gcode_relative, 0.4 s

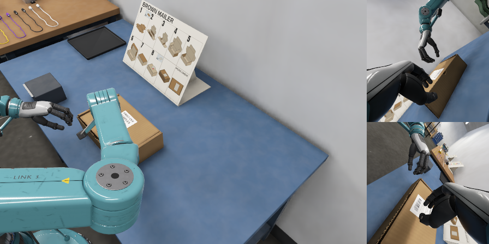R 459 -61 949, 19 0 -98, 15 99 3, 24, tips 16 30 122, 21 66 124, 4 71 124. L 369 83 907, 46 -33 -82, -67 48 -57, 24, tips 15 -27 125, 22 -66 125, 5 -66 125. Base. Camera 224 -646 1597, 47 49 -73, 72 -69 0

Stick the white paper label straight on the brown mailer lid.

T1 G91 G1 X1.7 Y35.9 Z-45.5 A-1.1 B-0.3 C3.2 S36.8
T1 M100 (index) 0.0 1.2 0.0
T2 G91 G1 X8.8 Y-16.1 Z-34.2 A-0.2 B-0.1 C-0.3 S24.2
